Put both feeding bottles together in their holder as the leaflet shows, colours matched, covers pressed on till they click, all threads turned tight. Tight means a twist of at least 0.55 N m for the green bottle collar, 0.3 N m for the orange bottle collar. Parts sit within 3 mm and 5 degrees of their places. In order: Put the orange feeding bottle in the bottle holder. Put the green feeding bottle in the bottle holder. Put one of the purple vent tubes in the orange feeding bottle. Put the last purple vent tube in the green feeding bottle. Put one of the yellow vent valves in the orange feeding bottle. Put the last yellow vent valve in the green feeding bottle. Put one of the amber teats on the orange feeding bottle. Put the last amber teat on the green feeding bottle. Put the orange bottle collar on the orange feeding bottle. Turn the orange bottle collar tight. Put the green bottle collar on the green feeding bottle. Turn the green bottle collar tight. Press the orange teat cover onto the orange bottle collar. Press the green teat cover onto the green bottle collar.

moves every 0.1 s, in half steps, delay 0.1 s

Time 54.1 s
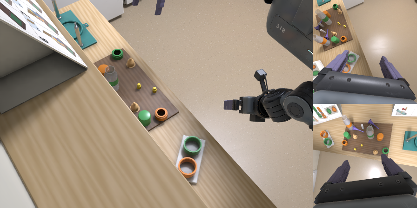C557 R491723499479588457419509558094e563659577 L568732399478582552597520509094e640682316

hold
R500496500 L500496500
R500486500e500486500 L500486500e500486500
R500474500e500472500 L500474500e500472500
R498462500e500462500 L500462500e500462500
R500452500e500460500 L500452500e500458500
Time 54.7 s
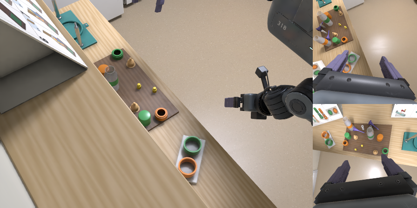C557 R491719499479588457419509558094e563656577 L568727399478582552597520509094e640679316

R500452500e500458500 L500452500e500456500
R500456500e500458500 L500456500e500456500
R500458500e500458500 L500458500e500458500
R500458500e500460500 L500460500e500460500
R500460500e500462500 L500460500e500462500
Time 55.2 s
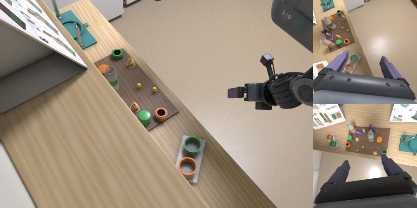C557 R491706499479588457419509558094e563644577 L568714399478582552597520509094e640667316

R500464500e500462500 L500464500e500462500
R500462500e500460500 L500462500e500462500
R500460500e500460500 L500458500e500460500
R500460500e500460500 L500460500e500460500
R500464500e500462500 L500464500e500462500
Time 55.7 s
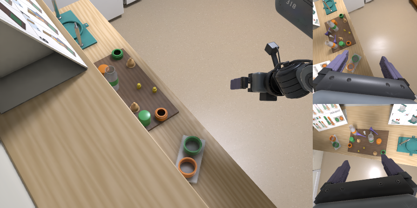C557 R491695499479588457419509558094e563633577 L568703399478582552597520509094e640656316

R500464500e500462500 L500464500e500464500
R500470500e500462500 L500470500e500466500
R500482500e498470500 L500482500e500474500
hold
hold
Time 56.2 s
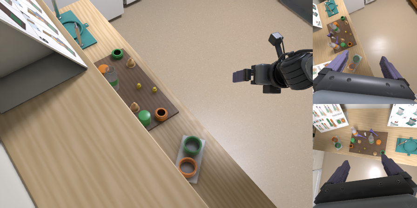C557 R491687499479588457419509558094e563623577 L568696399478582552597520509094e640647316

L500500500
hold
hold
B500500502
B500498512
B501494528
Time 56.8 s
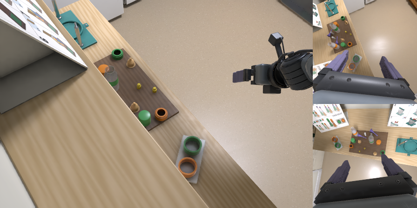C557 R491687498479588457419509557094e563623577 L568696399478582552597520509094e640647316

B501491543
B501489555
B501488563
B502487567
B502487567
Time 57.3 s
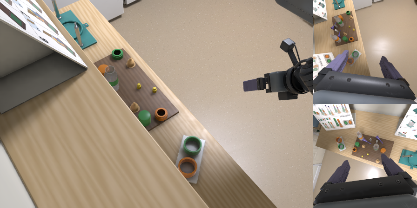C557 R482687477487588454410509543094e539623567 L575696392469582548594520526094e660647323

B502488563
B501489555
B501492542
B501495528
B500498512
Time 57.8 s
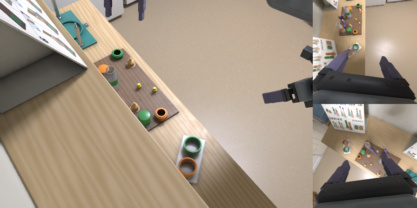C557 R476687448497588452403509522094e512623548 L585696386459582540586520546094e684647337

hold
hold
hold
hold
hold
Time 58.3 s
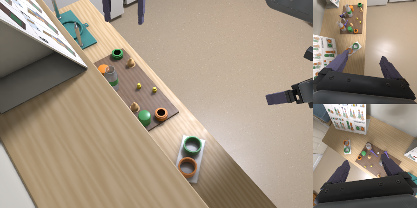C557 R476687445498588452402509520094e510623546 L587696385459582539585520548094e686647339

R501526492500502500500 L498526496502496502500
R504554480500504500484 L497552492504490504472
R506576472502514502500 L493572489511478513500
R503590468502524504500 L489582487518464524500
R505598468501530506500 L489588487524458528500
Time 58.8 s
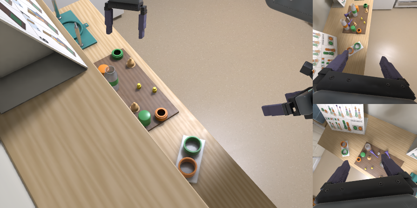C557 R476700440494588453404508527087e506625544 L585709383448577538577523559090e691655340

R503598468501532506500 L489586485528456530500
R503596466499534506500 L490586481530456531500
R503598466499534508500 L492586481532458531500
R503598466497534508500 L492584481534462531500e534560547
R501596466495534508500 L492584481535464533500e516564544
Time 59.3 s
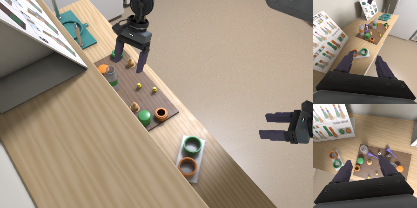C557 R477728431475587458416503555078e493636531 L582732379418549529542517589066e711675354

R501596468495534510500 L494586481533468533500
R503598468495532510500 L495584484530474529500
R503596466495528508500 L497568488520484520500
R503592468496524506500 L499548492509492509500
R504574476498514504500 L499524494
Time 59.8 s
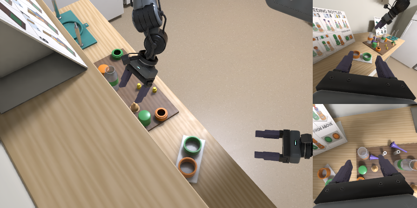C557 R477754422458583464436500577078e485657514 L581753375404522518518500598066e710692364

R504550482498506504500
R501524490500502502500
R500508498 L500500500
R498500500
hold
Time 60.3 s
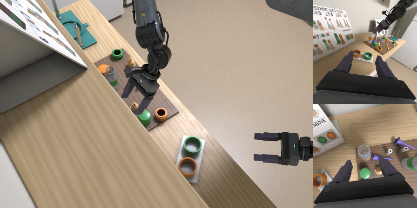C557 R478764419454582466440500580078e484666508 L581755374404521517518500598066e709694365

R500502498
R489520491
R477540484e498518478
R472552478
R468554475
R470556477
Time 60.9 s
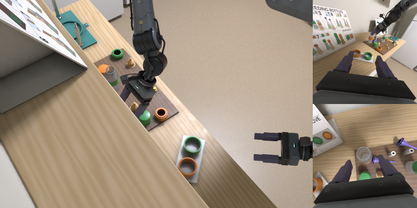C557 R474771416454582466440500580078e484670503 L581755375404521517518500598066e709694365

R474550480
R479538484
R487526491
R492512495
hold
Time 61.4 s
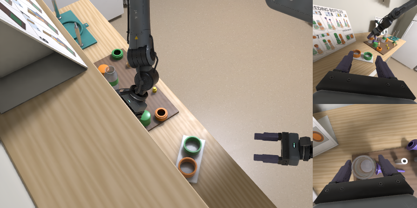C557 R467783411455582466440500580078e486678497 L581755374404521517518500598066e709694365

hold
R500498500500500500492
R500500500
hold
hold
hold
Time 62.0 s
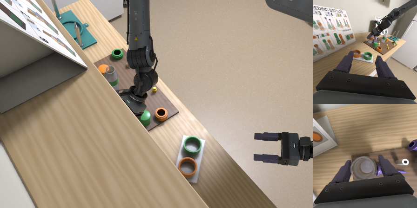C557 R467784411455582466439500580076e486678496 L581755374404521517518500598066e709694365

R500500500500500500492
hold
R500500500500500500492
hold
R500500500500500500492
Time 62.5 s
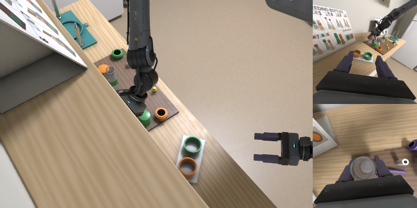C557 R467784411455582466439500580056e486678496 L581755374404521517518500598066e709694365

hold
hold
hold
hold
hold
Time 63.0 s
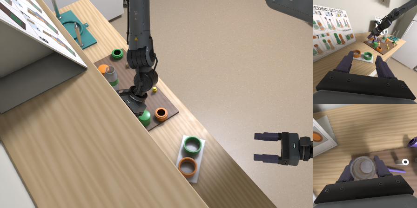C557 R467784411455582466439500580055e486678496 L581755374404521517518500598066e709694365

hold
hold
hold
R504484498
R512466497500498500500
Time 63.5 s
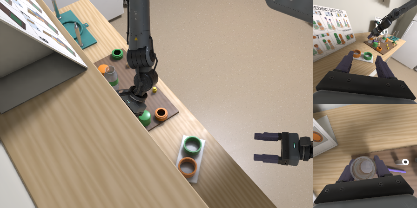C557 R467783411455582466439500580055e486678496 L581755374404521517518500598066e709694365

R537462489500494500500
R564466481500488498500
R587474473502478498500
R597480470502472498500
R603486467502470498500
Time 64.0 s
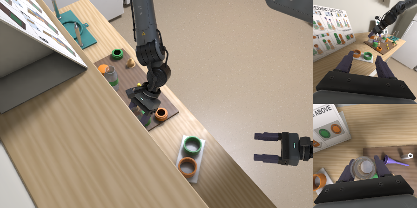C557 R483774406460583461430500571055e485676498 L581755374404521517518500598066e709694365

R601490468500468498500
R601492466500468500500e502514474
R601492466500468500500
R602494462498468500500
R602496462498470500500
